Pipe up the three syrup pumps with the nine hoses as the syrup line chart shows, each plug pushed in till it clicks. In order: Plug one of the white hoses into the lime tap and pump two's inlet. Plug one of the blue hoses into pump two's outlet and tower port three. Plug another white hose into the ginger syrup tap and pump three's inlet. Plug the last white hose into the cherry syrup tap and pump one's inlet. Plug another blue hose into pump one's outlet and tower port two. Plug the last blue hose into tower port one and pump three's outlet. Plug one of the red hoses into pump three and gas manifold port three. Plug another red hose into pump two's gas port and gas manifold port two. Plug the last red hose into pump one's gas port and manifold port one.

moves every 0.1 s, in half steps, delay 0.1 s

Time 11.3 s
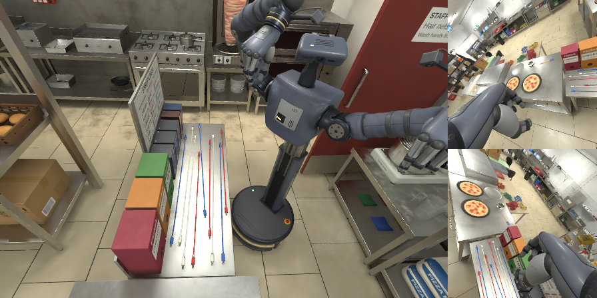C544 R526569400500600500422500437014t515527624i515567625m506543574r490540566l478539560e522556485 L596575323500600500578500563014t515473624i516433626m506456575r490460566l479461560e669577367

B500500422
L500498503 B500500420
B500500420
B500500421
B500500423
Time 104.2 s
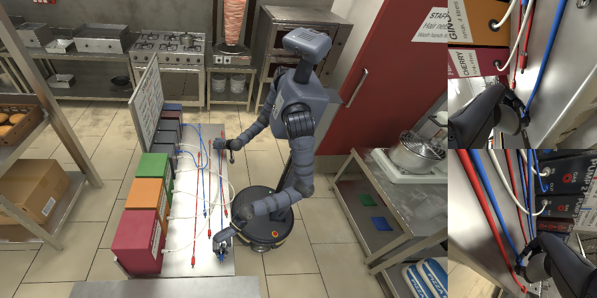C544 R507747511503568573400501503003t515534624i515560626m506544573r490540565l478539559e581708536 L511747334499568427600500499002t515466624i516442625m507456572r490460564l479461557e609703396

Rt501513496i502488496m500500497r500500497 Lt502479492i504521491m500500497r500500497l500500498
Ri502488496m500500497r500500497l501501498 Lt503475490i504524489m500500497r500500497l500500498
Rm500500497l500500498 Lt504473488i503527486m500500497r500500497l500500498
R500500500m500500497r500500497l500500498 Lt505472488i503528486m500500497l500499498
Rt502515495i503486495m500500497r500500497l500500498 Lm500500497r500499497l500499498
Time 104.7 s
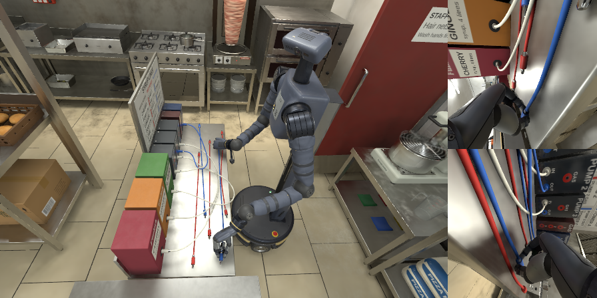C544 R507747511503568573400501503003t515534624i516560625m506544569r490540561l479540555e581708537 L511747334499568427600500499002t514466624i516442625m507456567r490460559l479460554e609703396

Rt502513496i502488496m500500497l500501498 Lm500500497l500499498
R500494500t502513495i502487495m500500497r500501498l500501498 L500494500i505527487
R502474499t502515495i502485495m500500497 L500472500t504480492i504519492m500499498r500499499l500499499
R503446500t502513496i502488496m500500497r499501498l500501499 L503446500500498500500t503488496i502512496m500499498l500499499
R504420499498498501500t501513496m500501498r499501499l500501499 L504420502r499499499
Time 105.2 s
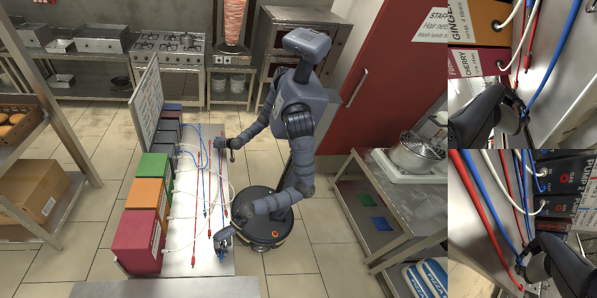C544 R507743511503568573400501503003t515535624i516560625m506544564r491541558l479541552e581708537 L511743334500568427600500499003t515466624i519442626m507455563r490459557l478459551e610702396

R508406503500496500500i502487495e488496510 L507404505500498500500t503488496i499513495r499499499
R513404515502494499500r500502499e486496517 L512402516499498496500t502486495i501515494r499498499
R519416531502494496500t501516494i502484494e494496526 L520414536499500490500t502482494i503518493m500500501
R529446555501496492500t502520492i503481492e512496545 L532446565498500483500t502479492i504521491r500499500
R539476572502494490500t502523491i504478491e546498547 L540474587499502477500t502476491i504524489
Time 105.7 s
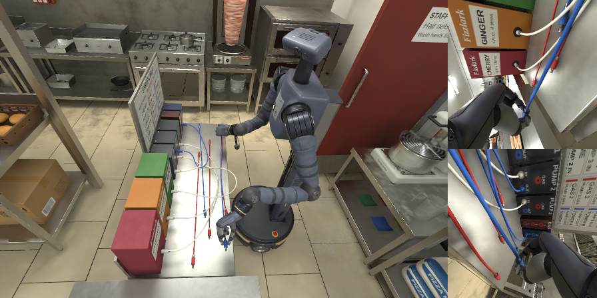C544 R511719515500569573400502498003t515535624i516560625m506545563r490543556l478542551e580708541 L515720340504568427600495500003t517466624i518441626m507455562r490457556l478458551e613699390

R544494578501494489500t502523490i504477490e580502534 L544490597499502474500t503474489i500528486
R544498578501494489500t502522491i503478490e596500520 L545496598499502474500t506474488i496529484
R542500577504494489500t504524490i499475488e600494512 L544500597500502476500t509473488i502529485e513498515
R541500578504494489500t507525489i496472486e584486528 L543502595501502473500i505528486e509494498
R541500578501494489500t511523490i496472485e563476554 L545502596501504473500e501502510
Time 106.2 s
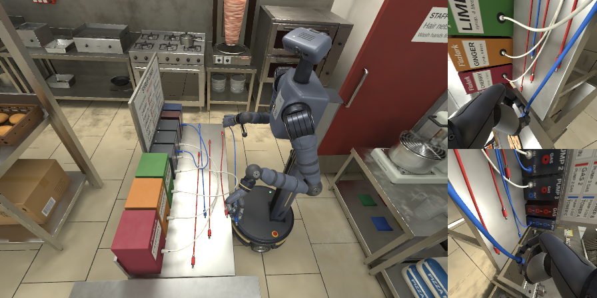C544 R523718537504568574401513493000t509539622i522559625m506545563r490543556l478542551e601707550 L528717366517565426596473498003t517466624i516442625m507455563r490457556l478458551e618699397

R537500576501492489500t512519492i500477489m500500499 L539500598499504474500e492508515
R526496570504488486500t513512496i500487495 L528498597499508474500t501472488e477516517
R510490555504482483500t511510497i500491497 L512492587498516476500
R487486527506476482500t505512496 L488488569497524479500
R470482508507470481500t499512496 L466484553497530481500
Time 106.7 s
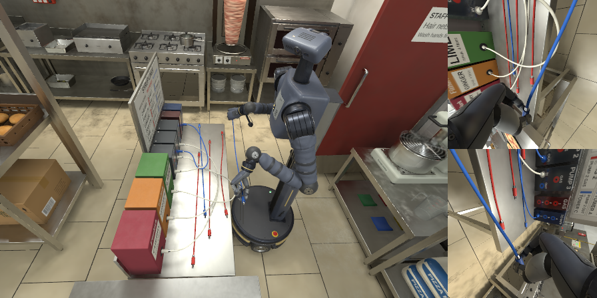C544 R529716555503565576406527481001t521536624i516558625m506545562r490543556l478542551e612699566 L536716391523559422587451489002t520466624i516442625m507455563r490457556l478458551e614702400

R462480501507468481500t496511496 L458482547497532484500
R460480503506468482500t497513496i502487495 L461480547498532486500t499474488
R464482504505468485500t498516494i503483493m500500501 L462480551499532490500t498481493i504520492m500500499
R466484506507466486500t499519493i503480492 L463482555500534494500t496489496i502513495r500500499
R466486506508466488500t499522491i504477490 L464484560504534499500
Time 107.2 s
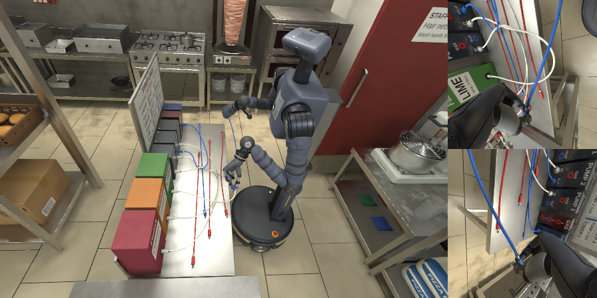C544 R519711556489561579421543456002t519536624i516559625m506545562r490543556l478542551e599697574 L524711405505555416573441466003t519466624i518441626m507455562r490457556l478458551e598707402

R466486506508466491500t500525489i505474488 L464486563507534502500t499488496i500515494
R466488506506464492500t500527488i506472487 L465488564507536505500i502513495e465502499
R467490507506464492500i503472486 L467488566508536506500t502486495i503515494m500500501e468500493
R467488507506464495500 L465488564509536508500t502482494i503518493
R467490507506464495500t500527487 L464490565509536508500t502479492i504521491
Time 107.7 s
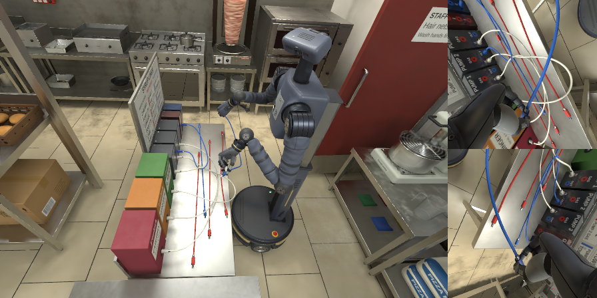C544 R508707557468557576444554437002t519536624i516560625m506545563r490543556l478542551e592691584 L513707423475559423559446440004t516467624i516441625m507455562r490457555l478458551e587708403

R464492507506464495500 L463492564509536508500t502476491i504524490
R457494508506464495500 L458496562512536508500t502474489i504527487
R447504509503466495500 L447508558515534508500t504473488i501529485
R438514508499468496500t499527488 L435522553518532508500
R429526506497472497500 L424536544521528506500
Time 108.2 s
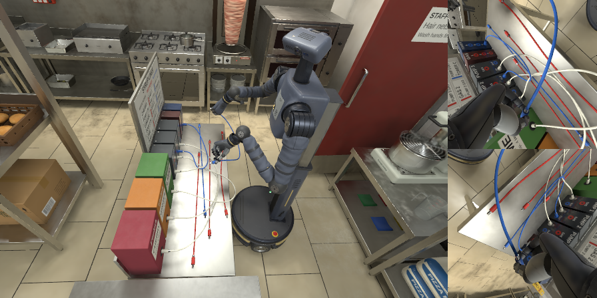C544 R495707559447555564471559425002t519536623i516560625m506545563r490543556l478542551e586683592 L500707441448563442538457418002t515466623i516442625m507455563r490457555l478458551e580708405

R422534504496478498500 L419548535525524505500
R418538502493480498500 L417556526527520503500
R418540502492482499500 L416558522525518502500e474494488
R420542503492482499500 L416558522525518502500e468494491
R420542503493482498500t499527488 L417558524527518503500e460490490
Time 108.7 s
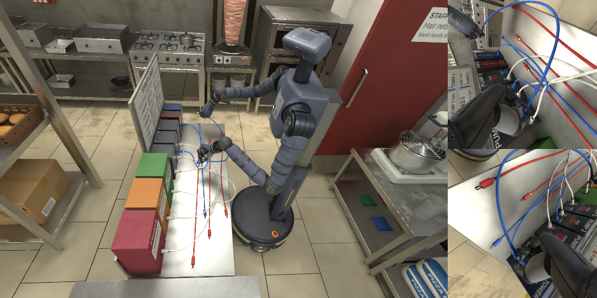C544 R473717560437559550487556418002t518536624i516560625m506545563r490543556l478542551e575682589 L477721451437571469521477405002t516466623i516442625m507455563r490457555l478458551e572706402

R420542503493482498500 L419560522527518503500e452488491
R425540501493484501500 L421556518524518503500e448484492
R438534501494486500500 L434546515518514503500
R455524499496490498500 L453534509515510503500
R479510500 L477518504
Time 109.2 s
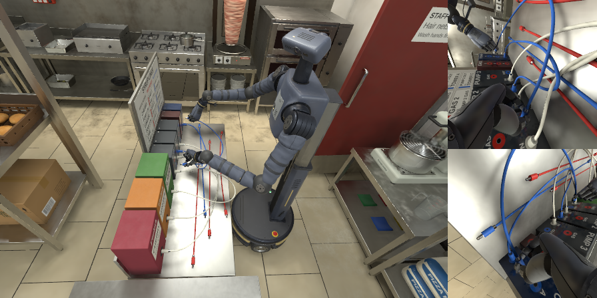C544 R453727560431563537501551414002t517536624i516560625m506545563r490543556l478542551e560682582 L457736458432573493507497400002t516466623i516442625m507455563r490457555l478458551e559703401

R499502498498498501500t499526489
Rt498518493i504479491m500500499 Lt503477491i505524489
Rt497511496i502487495 Lt502485495i503516494m500500499
Rt499511496 Lt501489496i502513495
Rt501512496
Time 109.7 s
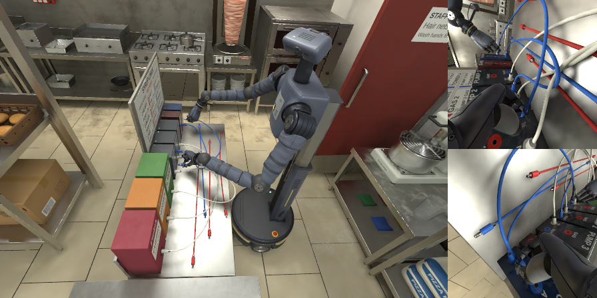C544 R451728560430563535502550413003t513535624i516560625m506545562r490543556l478542551e558682581 L455737458432573496505500400003t516466624i516441625m507455562r490457555l478458551e557702400

hold
Li502513496
hold
R500500500
hold
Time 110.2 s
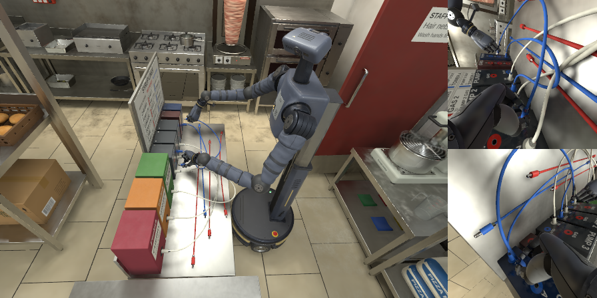C544 R451728560430563535502550413003t513534624i516560625m506545562r490543556l478542551e558682581 L455737458432573496505500400004t516467623i516441626m507455562r490457555l478458551e557702400

hold
hold
hold
Rt502513497m500500501
hold
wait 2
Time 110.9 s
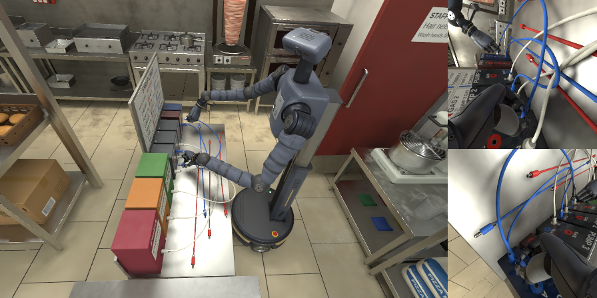C544 R451728560430563535502550413003t514534624i516560625m506545563r490543556l478542551e558682581 L455737458432573496506500400004t516467623i516441626m507455562r490457555l478458551e557702400

hold
hold
hold
Rt502513495i502488496
hold
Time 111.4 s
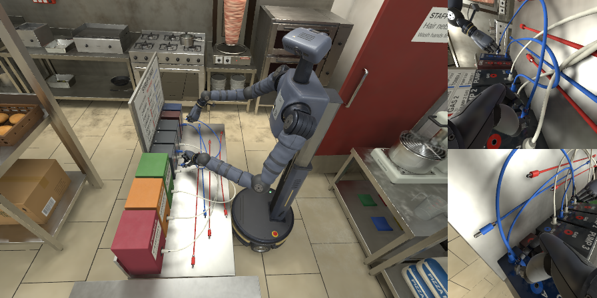C544 R451728560430563535502550413003t514534625i516560625m506545563r490543556l478542551e558682581 L455737458432573496506500400004t516467623i516441626m507455562r490457555l478458551e557702400

hold
hold
hold
hold
hold
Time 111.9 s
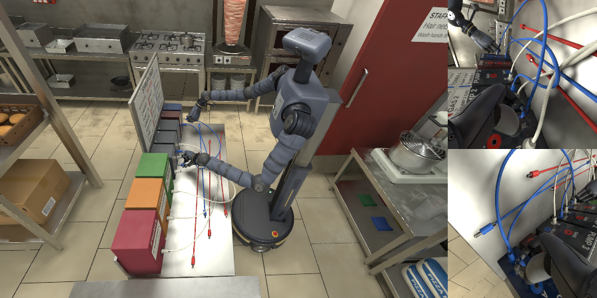C544 R451728560430563535502550413003t515534624i516560625m506545563r490543556l478542551e558682581 L455737458432573496506500400004t516467623i516441626m507455562r490457555l478458551e557702400

hold
hold
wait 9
R496502501501504492500 L497500503
R493506504501508486500 L494500505
R490504501499506490500t501514496i502486495 L491500505
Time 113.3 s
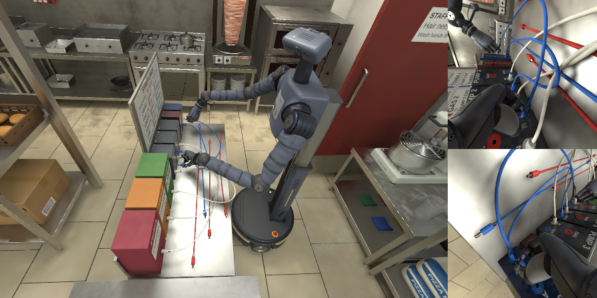C544 R451728561433564536502550413003t515535624i516560625m506545563r490543556l478542551e556682580 L455737459432573496506500400004t516467623i516441626m507455562r490457555l478458551e556702400

R492502499t501512496i502487495 L490500501
R492500499 L490500501
R490500501 L490500501
R490498501 L490500498
R492498499 L489500496t500488497i503514495m500500501
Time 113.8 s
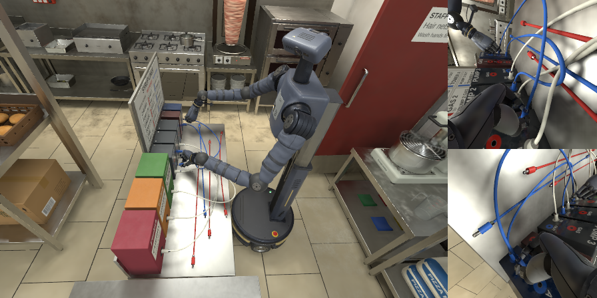C544 R448729561436568537502550413003t515534624i516560625m506545563r490543556l478542551e552681578 L452737459432573496505500400004t516467623i516441626m507455562r490457555l478458551e554701402

R493496498 L493498495
R494492500t501514495i502486495 L495498494t500487496i503516494
Rt501517494i503483494 L495500494t500483494i502518492r500500501
Rt501520493i503480492 Lt501480493i502521491
Rt502523491i504477490 Lt502477491i503523489
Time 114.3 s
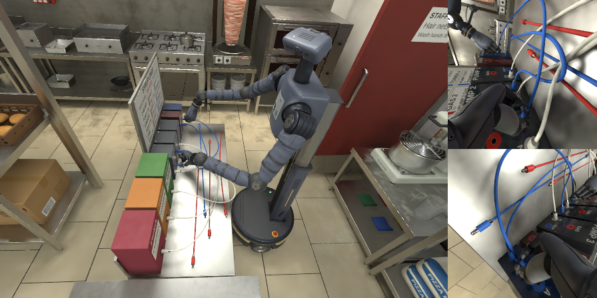C544 R447728560437568537502550413003t516535624i516560625m506545563r490543556l478542551e551681577 L451737459432573496505500400003t516467624i517442625m507455563r490457555l478458551e553700401

Rt502525490i505474489 Lt503474490i505526488
R494498500t503532484i506468483 Lt504467485i507532483
R493500498t504536481i504465479 L490500495t505464481i507536479
R487498500502498499500t505537480i507463478 L486500493500502500500t505462480i508537478
R483496502502496499500 L482500492500504500500i508538477
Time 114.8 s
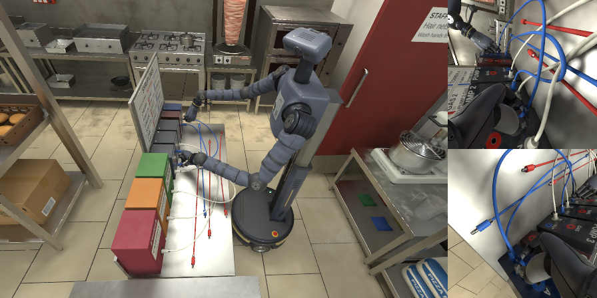C544 R447728561437568538502550413002t515536624i517559625m506545563r490543556l478542551e551681577 L451737459432573496505500400002t516466624i516442625m507455563r490457556l478458551e552700401

R479496500499494498500 L477500491501506502500
R477498501500494497500 L475500490501506502500
R476494502502494499500 L474498488500506503500
R471496504500494500500 L470500489498506501500
R466496503500496500500 L465500487498504501500
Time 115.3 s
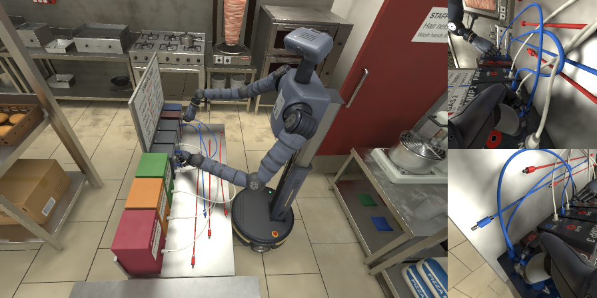C544 R445728561437570535508550414001t517537623i516560625m506545563r490543556l478542551e547679575 L449737458432574501499500400002t517465623i516441625m507455563r490457556l478458551e549698400

R464496504500496500500 L464502486500502503500
R464498504500496500500 L463502484500502503500
R470498505500498500500 L467502486498502501500
R473498505 L468502488500500503500
R473500505500500503500
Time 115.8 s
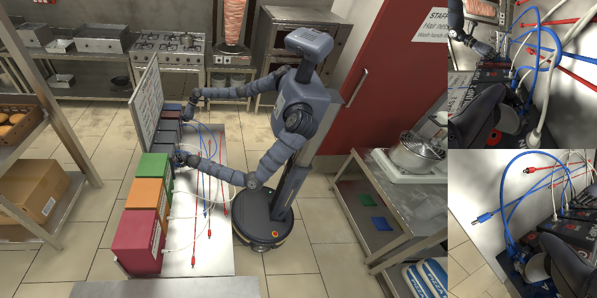C544 R443728561438572532513549414000t521540622i516563625m506545563r490543556l478542551e543676573 L447737457433574504494500400000t519461622i516438626m507455563r490457556l478458551e545696399

R476500502 L472502489500496503500
R489502499501510507500 L487502498498488501500
R502504496500518513500 L500502506498480501500
R505504496 L500500506500484503500
L498500501
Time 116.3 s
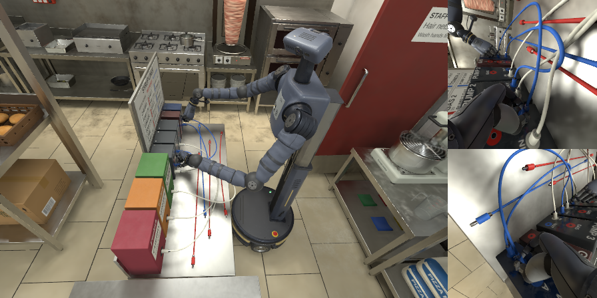C544 R443728561437569536506550414000t519540622i516563625m506545563r490543556l478542551e546678575 L447737457432574500500500400000t518461622i516438626m507455563r490457556l478458551e548698400

hold
hold
R500502500t501518492i504478492 L498500501t502482492i504524491
R503502497t501500500i500499500 L500500500t501500500i500501500
R504500499500502500500t500499500i500502500 L503500500t500501500i499498500
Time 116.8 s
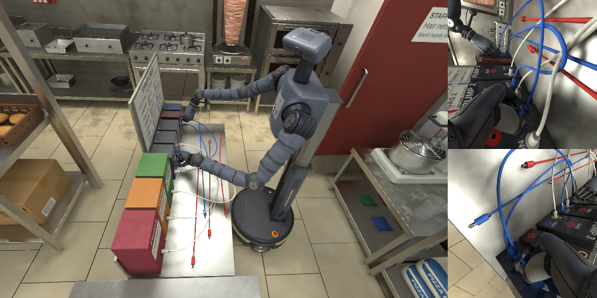C544 R444728561436568536504550413000t519539623i515563625m506545563r490543556l478542551e547679575 L448737458432573498503500400001t518462623i516438626m507455563r490457556l478458551e549698400

R508502501t500498500i499503500 L507502499t499502500i498497500
R508502501 L507500499t500502499i499497499
R508498501 L510498499
R518486500i500499500 L523486502i500499500
R533476501t500499500i500498500 L537472500500498500500t499503501i500501500m500501504r500501502l500501503
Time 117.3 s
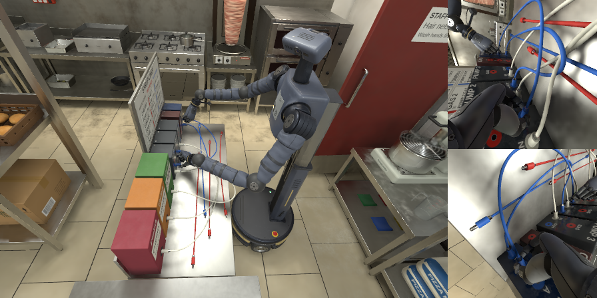C544 R446728561437568537504550413005t519536623i515566626m506545563r490543556l478542551e549680576 L449737458432573498503500400006t518466622i515434625m507455563r490457556l478458551e551699400

R548466504500506503500 L550454494496492498500t498504502m499501506r500502506
R554460504497512505500t499497500m500500502r500499502l500499501 L555440487493486498500i500502500m499500506r500501505l501502506e544516496
R539470503494520508500t498496501m500498504r500498504l500498504e543512519 L541438478487476498500t498502501m500500503l500501503e535516513
R520484504494526508500t497496501m500499508r500499503l501497504 L524444469485468497500m500500502r500500502l500500503e517512523
R507492505492530509500t498497501m500500505r500499506l501499505 L511446464483466496500m500500502r500500502l500500502e505508527
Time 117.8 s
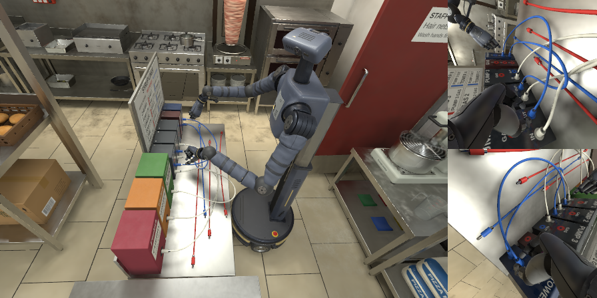C544 R457720562437567541494548412007t518533623i515565626m506545565r490542558l478541552e560681584 L461724454433573486514494401009t516470624i515435626m506456569r490459562l478460556e560702398

R504492505494532511500m500500503 L510448462483466496500m500500502r500500502
R505492503494532511500t499498501m500500502r500499505l500500503 L516454460485464497500m500500502r500500502
R508492503494530511500m500500502r500500502 L520462456487462498500m500500502r500500502l501500501
R508490503494530511500t499499500m500500502r500500502l500500502 L519474449490462498500m500500502
R508490503494530511500m500500502 L520488443493462498500m500500502r500501501e509502498
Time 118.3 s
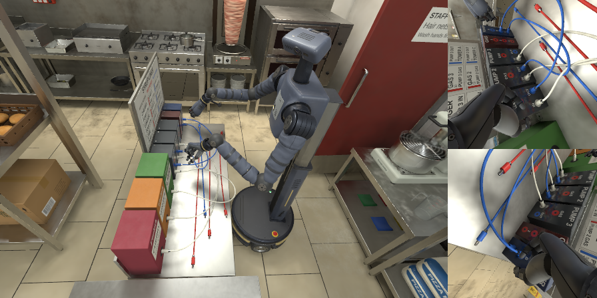C544 R459717563445564554464540416010t515529625i515565626m506544571r490540565l478539558e565685582 L466711442445571456545481413009t515470624i515435626m506456572r490459565l478460558e561704404

R507492505494532511500m500500502 L522500439494462500500r500501501l500501501e516504491
R507492502494532511500m500500502 L522506436496464501500m500500501
R508496503494530511500 L525508437498464501500
R508500506494530511500 L526508435498462501500
R508508506494530511500 L523510435497462500500e518502487
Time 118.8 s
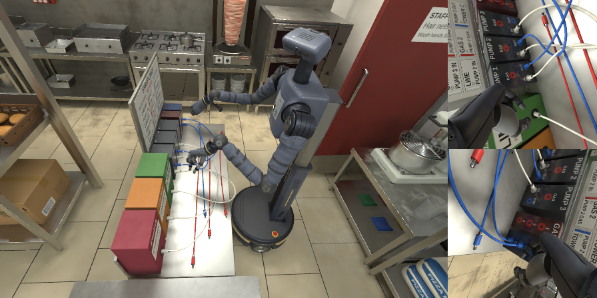C544 R461715565456563564437529428010t515529624i515564626m507543574r490541566l478539559e569692576 L473711425464569437572478434009t515470624i515436626m507456574r490460566l478461559e567706403

R507514505494530511500 L522508434497462500500e514500485
R507520505494530511500 L522508434498462501500
R510524505495530510500 L523510435498462501500
R511528506495532510500 L525516434497464503500
R509530508494532511500 L523522435498464507500
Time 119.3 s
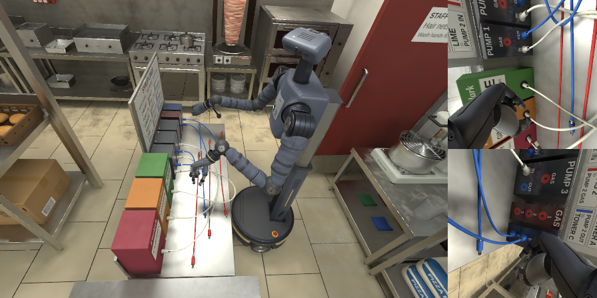C544 R464719567470564571416518448010t515529624i515564626m507543574r490541566l478539559e573698567 L480713406488568428591478465009t515470624i515436626m507456574r490460566l478461559e572706402

R508530506494530511500 L522532436499464511500
R508528506494530511500 L523542438499466514500
R508530506494530511500 L523552444499468517500
R508528506495528510500 L521556448499470520500
R508524506497524508500 L519550455499476520500
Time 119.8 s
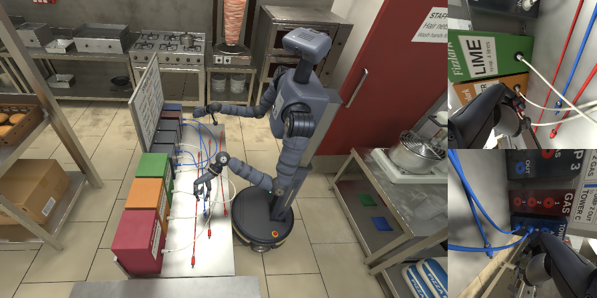C544 R467728569484567573404506474010t515529624i515564626m507543574r490541566l478539559e575704554 L487723388505568427599489497009t515470624i515436626m507456574r490460566l478461559e582707402

R505518506495520507500e500504482 L515540466499482514500
R503510503e499500496 L507522481499490508500
Re498500501
R500500500500502500500
hold
